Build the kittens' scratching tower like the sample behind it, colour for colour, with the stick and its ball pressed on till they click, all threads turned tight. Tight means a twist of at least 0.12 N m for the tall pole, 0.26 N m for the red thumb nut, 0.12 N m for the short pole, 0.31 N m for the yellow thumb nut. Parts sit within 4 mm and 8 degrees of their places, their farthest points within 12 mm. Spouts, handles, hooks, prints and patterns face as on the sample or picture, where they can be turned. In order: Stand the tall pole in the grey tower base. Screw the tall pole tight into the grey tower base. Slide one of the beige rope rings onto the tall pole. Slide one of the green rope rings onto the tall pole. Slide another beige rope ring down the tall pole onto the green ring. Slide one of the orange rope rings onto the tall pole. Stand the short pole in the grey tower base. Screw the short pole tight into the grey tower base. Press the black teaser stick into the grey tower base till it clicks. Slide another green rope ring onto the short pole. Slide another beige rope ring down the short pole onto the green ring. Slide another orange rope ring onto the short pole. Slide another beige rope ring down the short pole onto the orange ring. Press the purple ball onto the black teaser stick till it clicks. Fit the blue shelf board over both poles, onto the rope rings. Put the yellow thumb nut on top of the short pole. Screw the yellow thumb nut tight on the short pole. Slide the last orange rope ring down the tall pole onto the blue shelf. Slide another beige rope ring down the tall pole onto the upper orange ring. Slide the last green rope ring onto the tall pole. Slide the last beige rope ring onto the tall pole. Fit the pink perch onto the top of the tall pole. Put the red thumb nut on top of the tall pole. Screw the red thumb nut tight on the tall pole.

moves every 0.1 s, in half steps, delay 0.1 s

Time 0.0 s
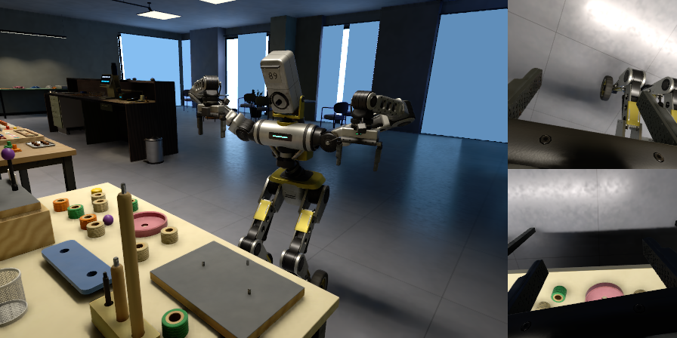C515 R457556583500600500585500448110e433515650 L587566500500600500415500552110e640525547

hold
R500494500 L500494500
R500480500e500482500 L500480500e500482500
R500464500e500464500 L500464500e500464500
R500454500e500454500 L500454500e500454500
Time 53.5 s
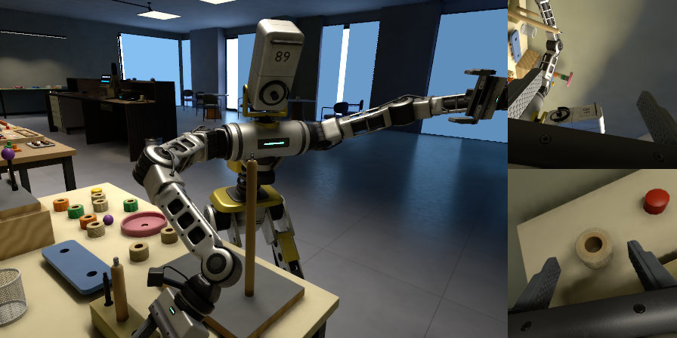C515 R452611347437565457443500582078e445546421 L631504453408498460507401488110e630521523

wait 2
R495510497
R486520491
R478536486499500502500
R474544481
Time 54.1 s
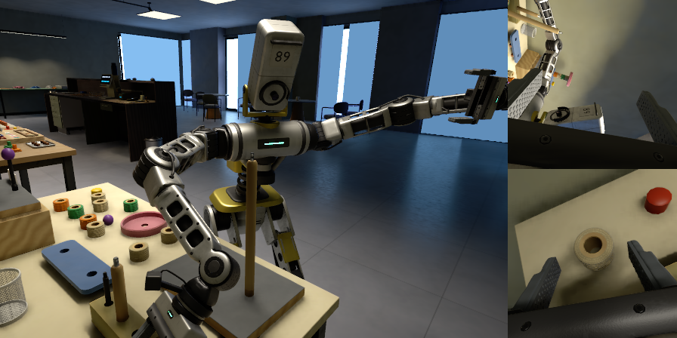C515 R450614346437565457443500582078e445547421 L631504453408498460507401488110e630521523

R474544481
R476536485
R483528489
R491520492
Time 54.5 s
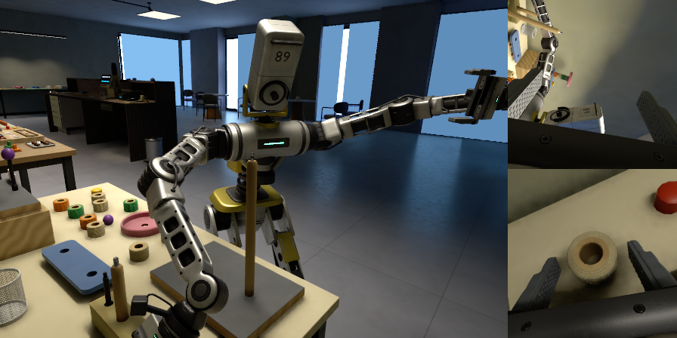C515 R445622342437564456443500582078e447554421 L631504453408498460507401488110e630521523

R496510495
hold
hold
R500498500500500500460
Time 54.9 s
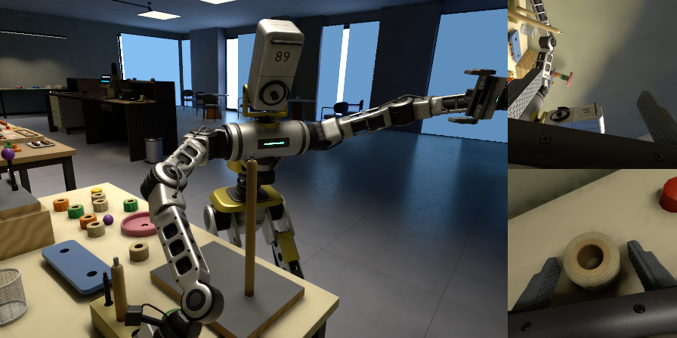C515 R444625341437564456443500582078e448556421 L631504453408498460507401488110e630521523

R500498500500500500460
R499500502500500500460
R500500500500500500490
R498500499500500500490
R500500500500500500490
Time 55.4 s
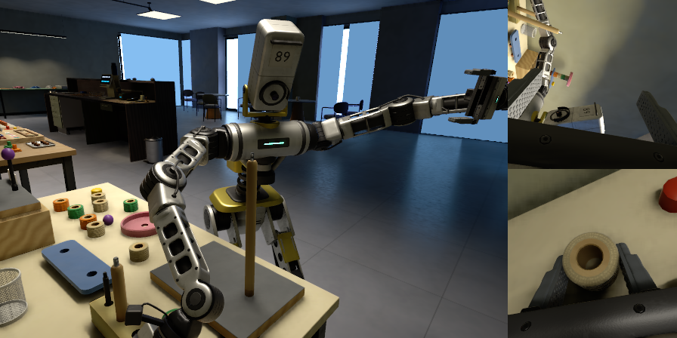C515 R443625341437564456443500582054e448556421 L631504453408498460507401488110e630521523

hold
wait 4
R500488500
R502470501
R507444504500496500500
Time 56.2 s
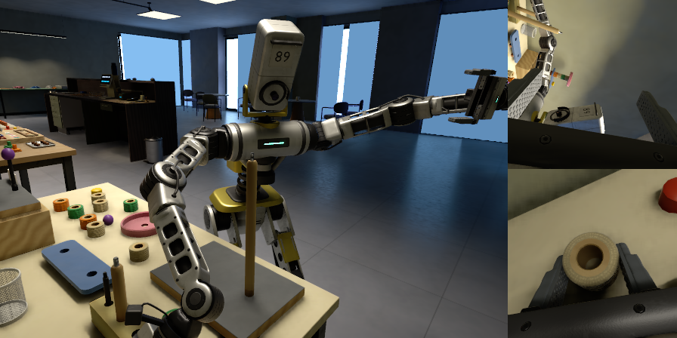C515 R444624341437564456443500582054e448555421 L631504453408498460507401488110e630521523

R515424510500490500500
R523410519500482500500
R533404526500474500500
R540402530500470500500e443438526
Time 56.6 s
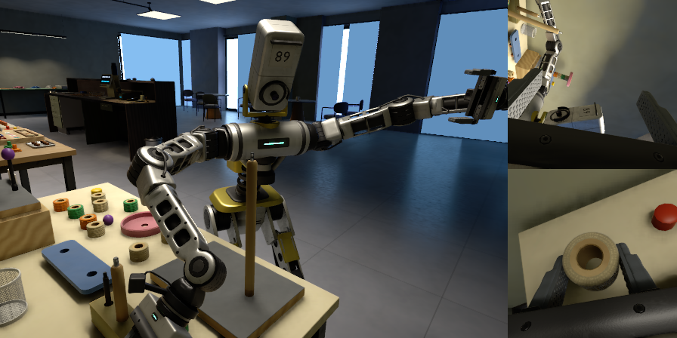C515 R448607344442564450435500576054e436542424 L631504453408498460507401488110e630521523

R542402531500470500500e452444527
R544404532500468500500e457454527
R545404533502468501500e461460528
R547404534502468501500e466464528
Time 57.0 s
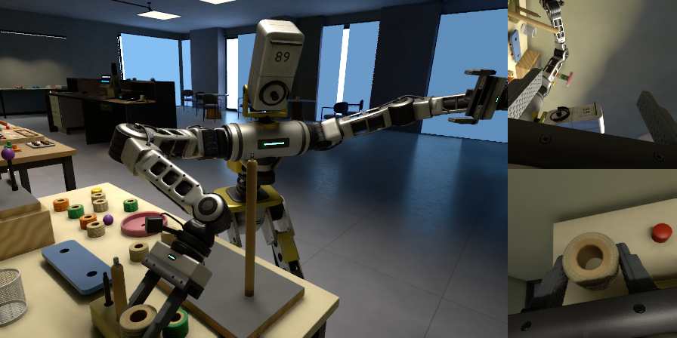C515 R456588350453564439421501561054e428533428 L631504453408498460507401488110e630521523

R548406537500468500500e468468527
R549408538500468500500
R551410539500468500500
R554412541500468500500
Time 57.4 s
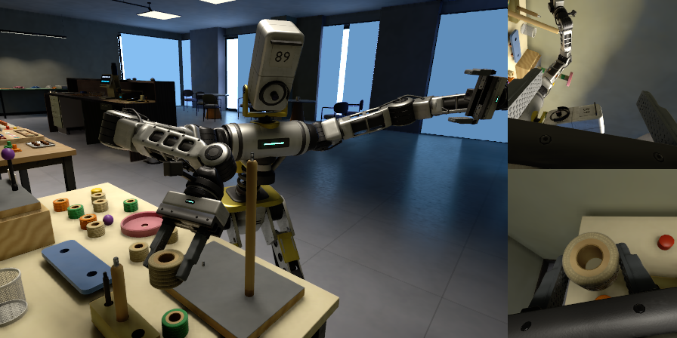C515 R466568358469564430408500540054e421526434 L630504453408498460507401488110e630521523

R555414544500468500500
R557416548500468500500
R559418549500468500500e502466515
R561420550500468500500
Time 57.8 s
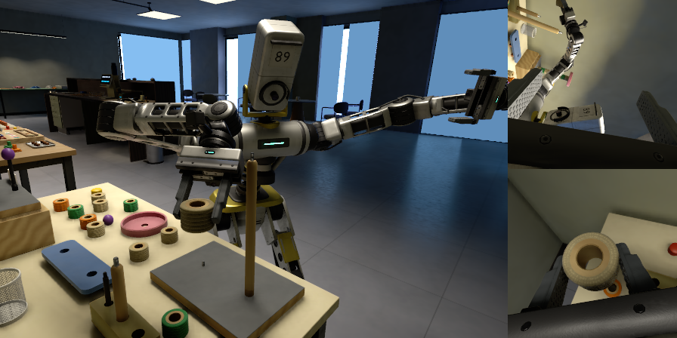C515 R478549368487564424401500517054e419521438 L631504453408498460507401488110e630521523

R561422550500468500500
R553434543500472500500
R543448537500478500500
R532464525500486500500
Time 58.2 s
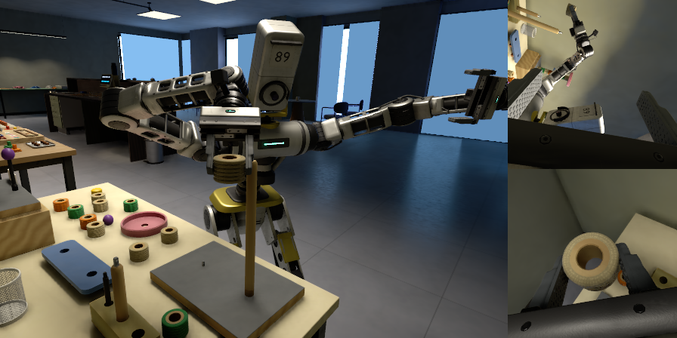C515 R490533378504564423400500494054e420515440 L631504453408498460507401488110e630521523

R519478515500492500500
R507490507
R502496501501498498500
hold
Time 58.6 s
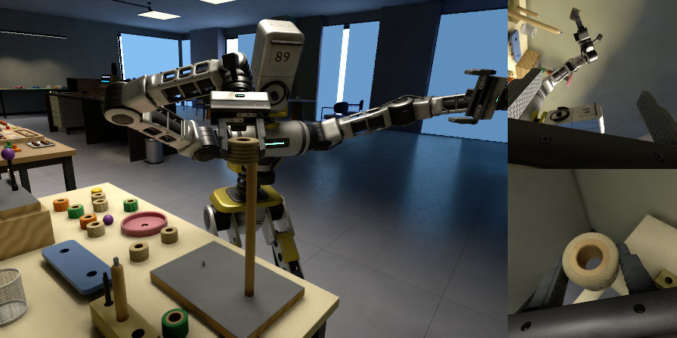C515 R495527382510564424401499487054e422512441 L631504453408498460507401488110e630521523

R498500499500500500500
B500500499
B500500492
B500500480
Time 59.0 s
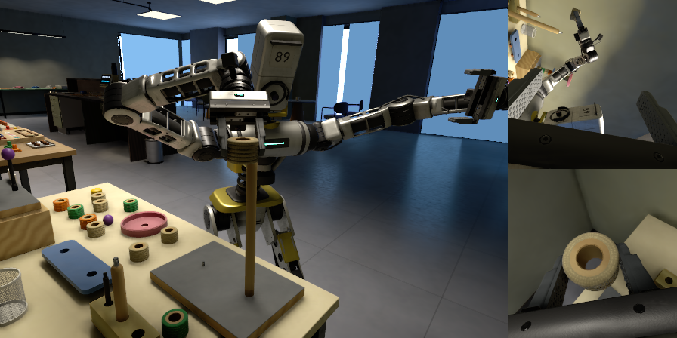C515 R495527382511564424401500486054e422512441 L630504453408498460507401488110e630521523

L498500499 B500500465
R497500501 L497500498 B500500452
B500500441
R497500501 L498500499 B500500433
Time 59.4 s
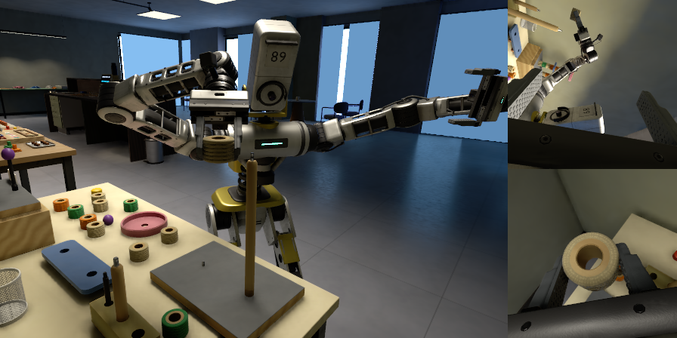C515 R481527384503564423400500496054e414512449 L623504441405498469506401488110e629521512

L498500499 B500500428
B500500427
B500500428
R500500500 B500500432
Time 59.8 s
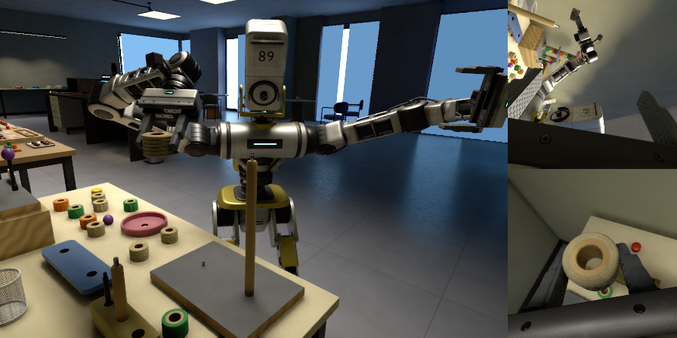C515 R447527394485564425402500519054e396513476 L598504416400498492503401486110e620521480

B500500440
B500500450
L503500499 B500500462
R503500499 B500500476
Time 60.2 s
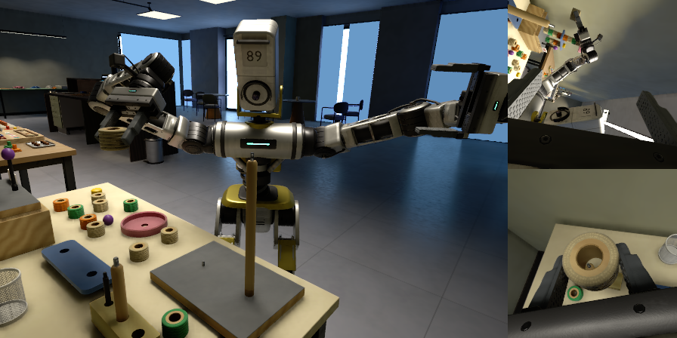C515 R427527405474564428406500534054e390513491 L580504403400498508501401486110e613521465

L502500501 B500500490
R504498498 L503500502
L504500500
hold
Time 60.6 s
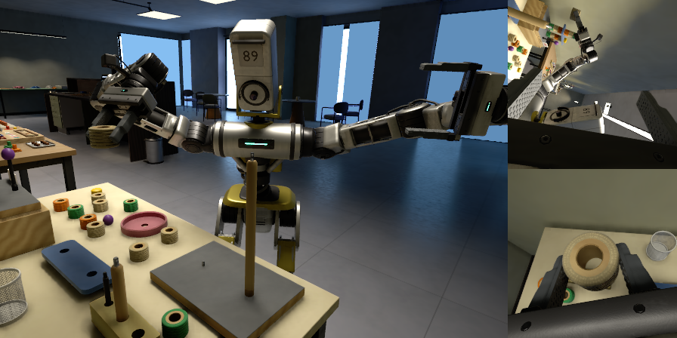C515 R422527409470564429408500539054e389512496 L574504400401498512500401486110e610521461

hold
hold
hold
R509500501500496500500
R521500504500490500500
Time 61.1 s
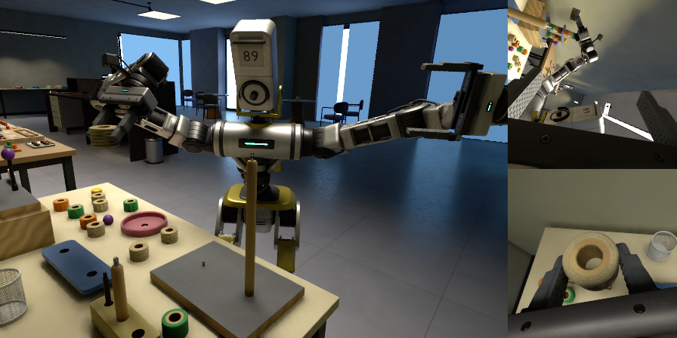C515 R422527408470564429408500538054e389512496 L575504400401498512500401486110e610521461

R540500508500482500500
R556498509500474500500
R570498513500468500500
R576500515500464500500
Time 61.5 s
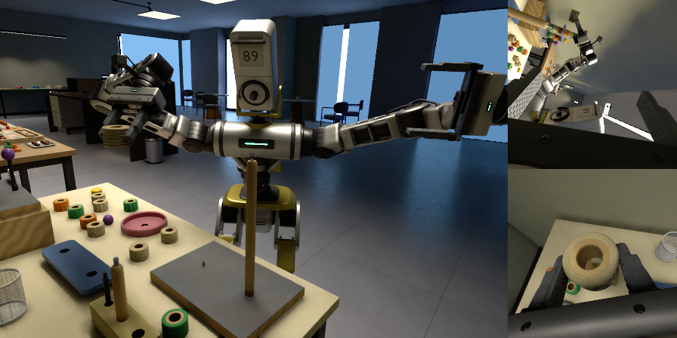C515 R430527410479564426404500527054e389513496 L575504400401498512500401486110e610521461

R580500515500462500500
R580500515501462498500e505494496
R579500517501462498500
R578500519500462500500
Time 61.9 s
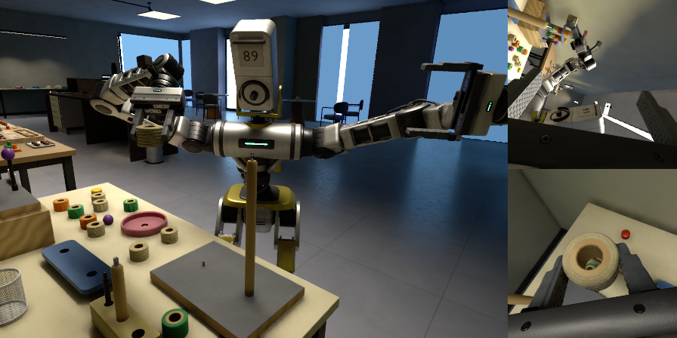C515 R447527413500564423400500500054e390512494 L575504400401498512500401486110e610521461

R579500517500462500500
R579498517500462500500
R578500519500462500500
R578500519500462500500e513494482
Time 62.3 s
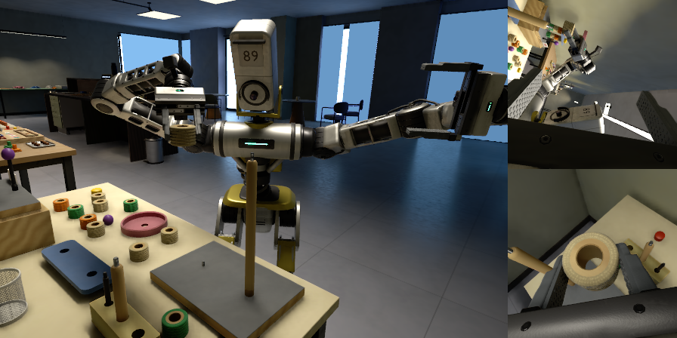C515 R466527417524564427405500468054e392512490 L575504400401498512500401486110e610521461

R576500518501464498500
R574498518500466500500
R562500518498470499500
R550500515498474499500
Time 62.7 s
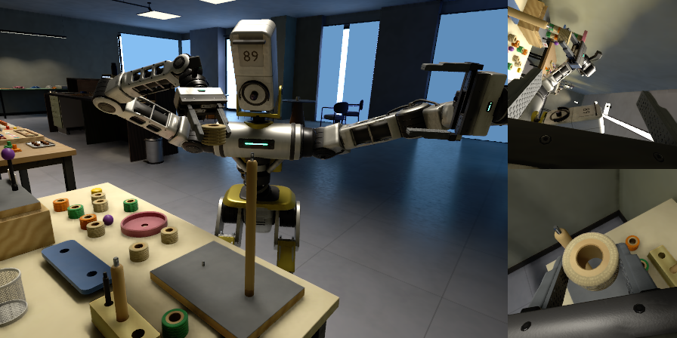C515 R482527421542564436417500444054e396511485 L575504400401498512500401486110e610521461

R536500511500482500500
R523500505502490501500
R511498502501496498500
hold
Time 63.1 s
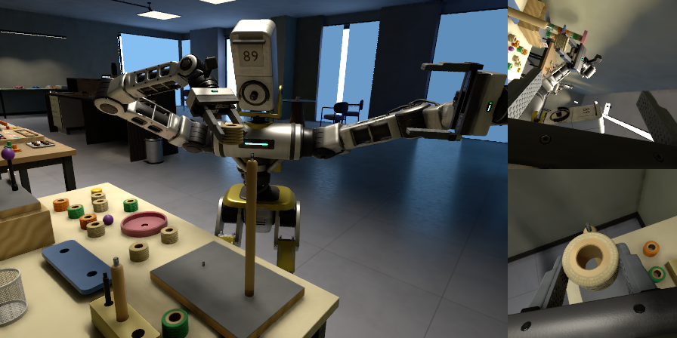C515 R489527423549565441424500436054e398511483 L575504400401498512500401486110e610521461

hold
hold
R506502490
R516500479499500502500
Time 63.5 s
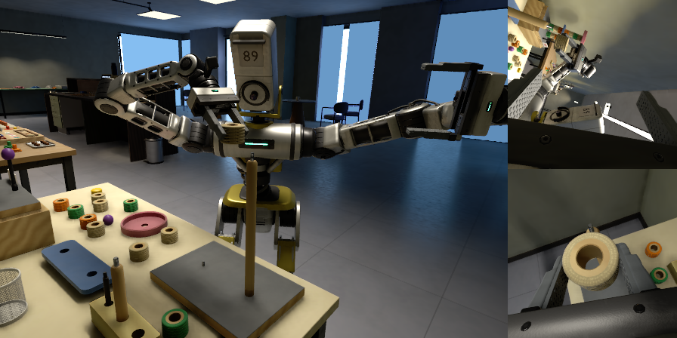C515 R489527423550564442424501435054e398511482 L575504400401498512500401486110e610521461

R530500464
R539500454
R542506453e542488467
R536510459
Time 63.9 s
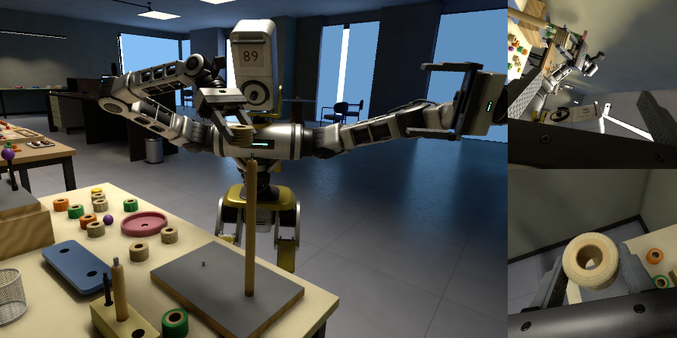C515 R495527416549565442424500435054e404509477 L575504400401498512500401486110e610521461

R522520473
R509534486
R502546497
R500558500
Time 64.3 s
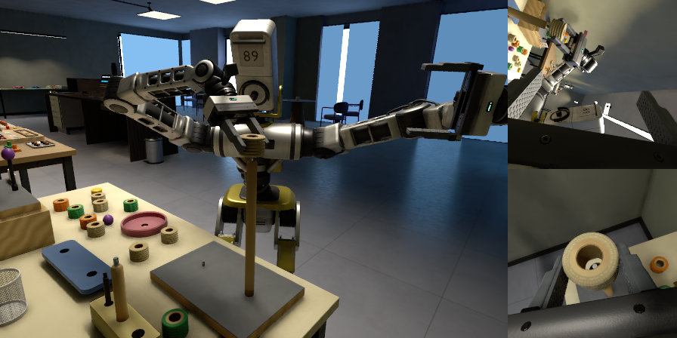C515 R500532410549564442424500435054e409509472 L575504400401498512500401486110e610521461

R499578502
R500594500
R498604499e491532487
R498608499
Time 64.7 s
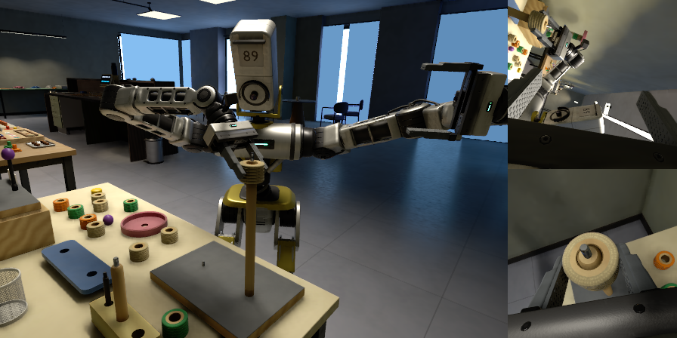C515 R500551410549564442424500435054e406517469 L575504400401498512500401486110e610521461

R499608502
R500608500
R500606500e499558478
R498608499e504562479
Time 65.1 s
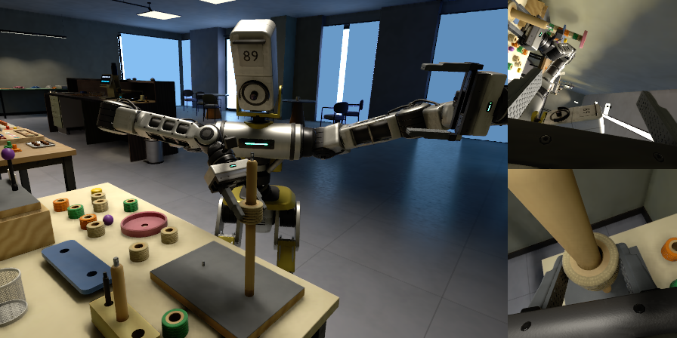C515 R500571410550564442424500435054e406525466 L575504400401498512500401486110e610521461

R498608499e499570483
R498608499e502576485
R498608499e502578489
R498604499e506578494
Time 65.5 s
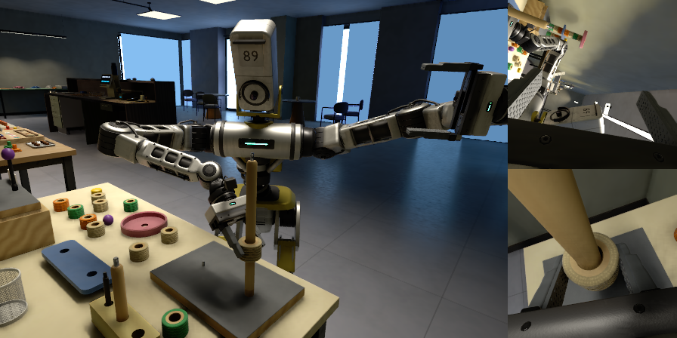C515 R500595410550564442424500435054e406540462 L575504400401498512500401486110e610521461

R498592499e506572499
R498576499e507556500
R498550499
R498528499
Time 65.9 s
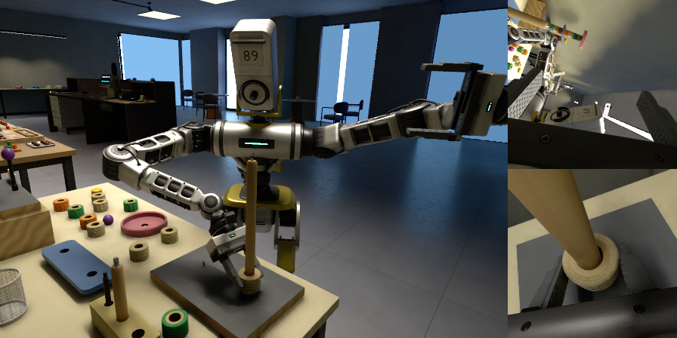C515 R500615410550564442424500435054e407555461 L575504400401498512500401486110e610521461

R498512499
hold
hold
R498504499499500502518
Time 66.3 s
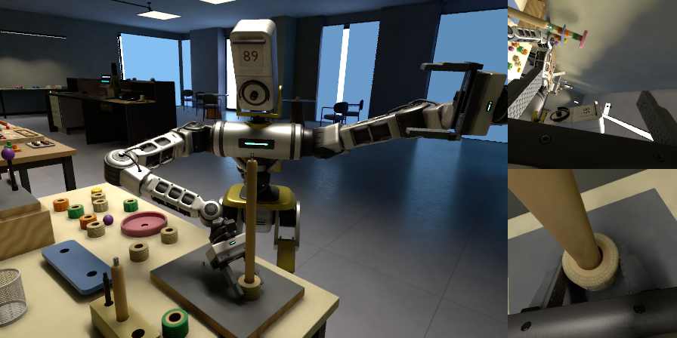C515 R500618410550564442424500435054e408558461 L575504400401498512500401486110e610521461

hold
R500500500500500500500
hold
R497494505
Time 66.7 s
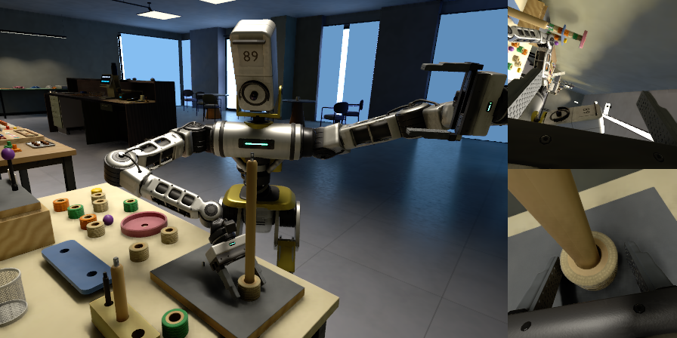C515 R500619410549564441424499435072e408558461 L575504400401498512500401486110e610521461

R490490512
R478482524
R466474535500502500500
R459470531500508500500
